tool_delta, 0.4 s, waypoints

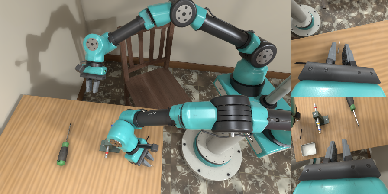R -199 652 458, -11 73 -68, -99 0 16, 18. L 50 788 191, 59 74 -32, -47 -1 -88, 20. Camera 824, 4 84 55, 100 -5 0

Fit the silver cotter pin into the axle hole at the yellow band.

R500500500 L490500512
